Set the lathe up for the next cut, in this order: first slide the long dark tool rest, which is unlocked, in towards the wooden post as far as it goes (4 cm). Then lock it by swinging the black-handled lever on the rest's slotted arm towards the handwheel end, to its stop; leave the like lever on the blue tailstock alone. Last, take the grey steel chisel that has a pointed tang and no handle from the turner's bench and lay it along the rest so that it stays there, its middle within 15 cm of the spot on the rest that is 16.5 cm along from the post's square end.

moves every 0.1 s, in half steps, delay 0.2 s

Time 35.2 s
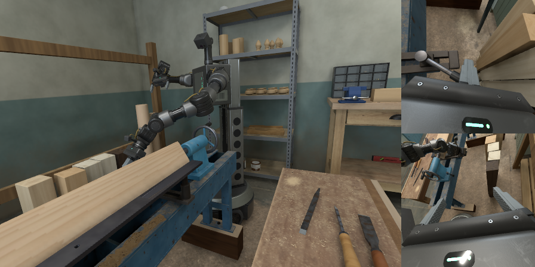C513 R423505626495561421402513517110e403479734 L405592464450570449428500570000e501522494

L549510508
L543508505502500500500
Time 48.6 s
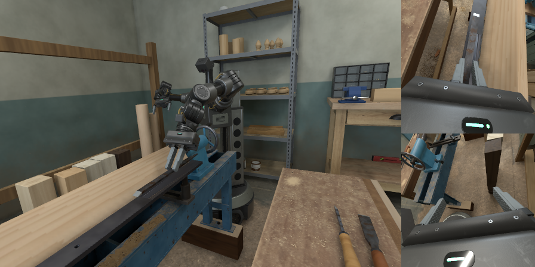C513 R423545626495561421402513517110e403519734 L471565397467571438411500546017e532502488

L500518502
hold
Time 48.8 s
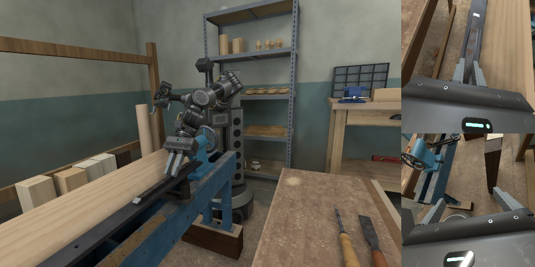C513 R423545626495561421402513517110e403519734 L471570397467571438411500546017e532503487

hold
L502506502500500500515
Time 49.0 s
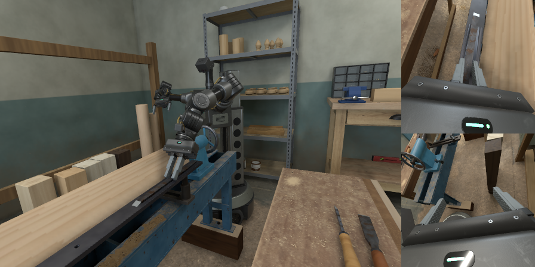C513 R423545626495561421402513517110e403519734 L471571397467571437411500546018e532504487

hold
hold
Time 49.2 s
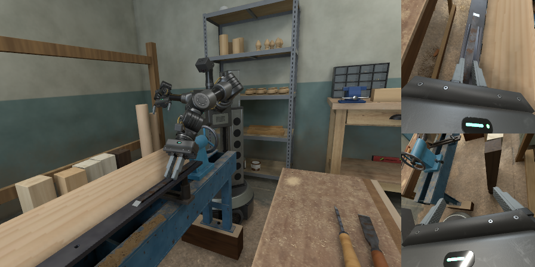C513 R423545626495561421402513517110e403519734 L471571397467570437411500546017e532504487

L502508500
hold
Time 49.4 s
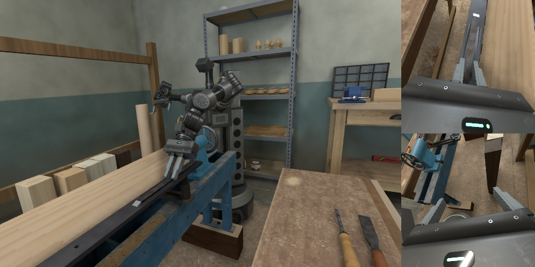C513 R423545626495561421402513517110e403519734 L470571398467570437411500546025e532504487

L506492499
L508468503502500498514
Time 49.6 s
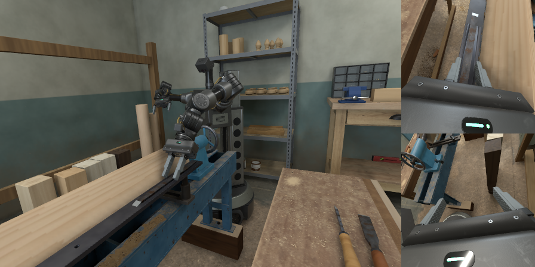C513 R423545627495561421402513517110e403519734 L470571398467570437411500546032e532504487

L515440506500500500500
L524422511494500503522
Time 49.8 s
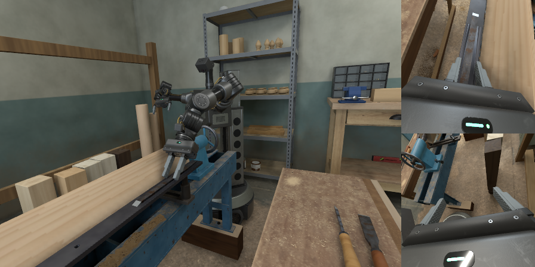C513 R423545626495561421402513517110e403519734 L471570398467570437411500546039e533502488

L536412512491500505500
L548406510487500508520
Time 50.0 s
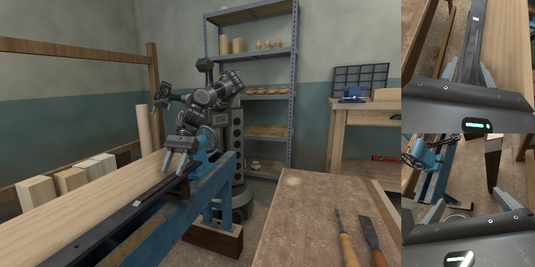C513 R423545626495561421402513517110e403519734 L473563398467570437411500546053e537499489

L550414510487500508500
L542428511489500505500
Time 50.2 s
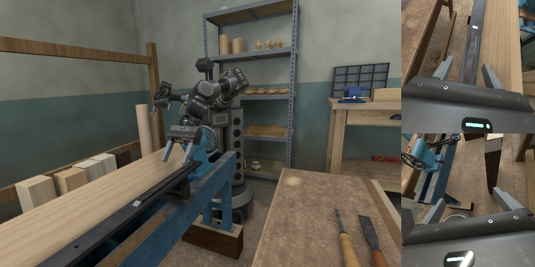C513 R423545626495561421402513517110e403519734 L477553400465567434411500546074e546497491

L525454507492498503500
L510480503
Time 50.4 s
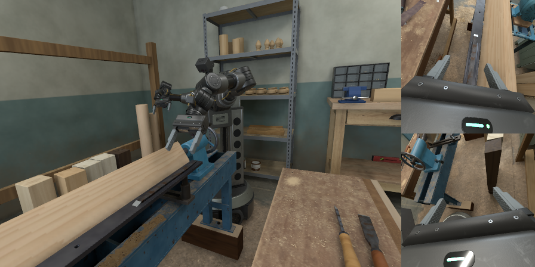C513 R423545626495561421402513517110e403519734 L482545401463562431411499546080e553496493

hold
hold
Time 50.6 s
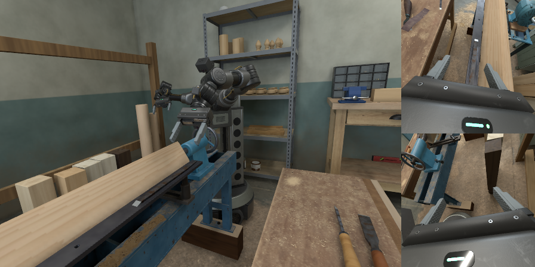C513 R423545626495561421402513517110e403519734 L484541401463560429411500546080e554495493

hold
hold
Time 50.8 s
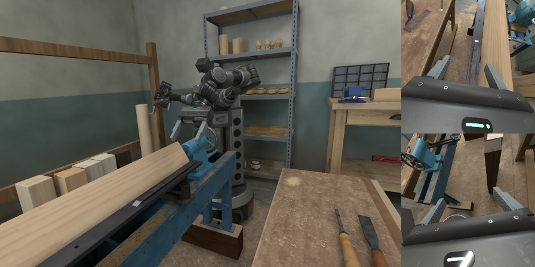C513 R423545626495561421402513517110e403519734 L484541401464561429411500546080e554495493

hold
L500498500
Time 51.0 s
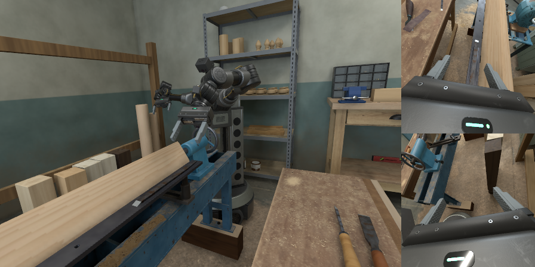C513 R423545626495561421402513517110e403519734 L484541401464560429411500546080e554495493

hold
hold
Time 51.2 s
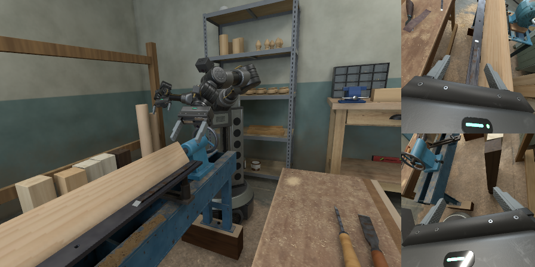C513 R423545626495561421402513517110e403519734 L484541401464560429411500546080e554495493

hold
hold
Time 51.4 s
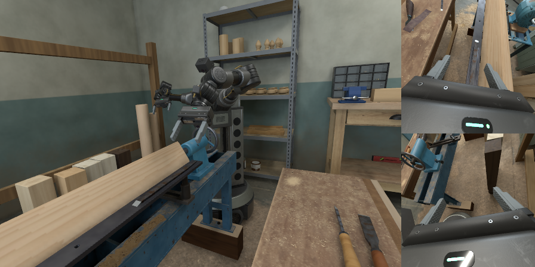C513 R423545626495561421402513517110e403519734 L484541401464560429411500546080e554494493

hold
hold
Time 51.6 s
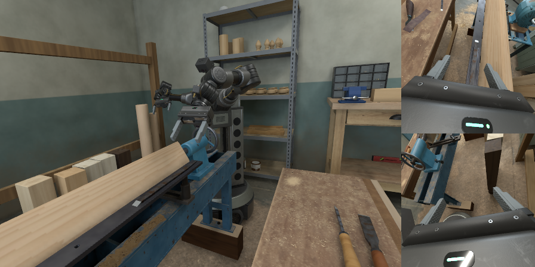C513 R423545626495561421402513517110e403519734 L484541401464560429411500546080e554494493

hold
hold
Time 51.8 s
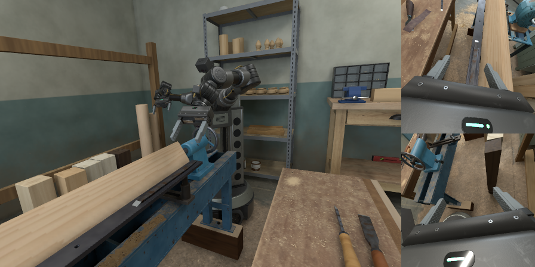C513 R423545626495561421402513517110e403519734 L484541401464560429411500546080e554494493

done
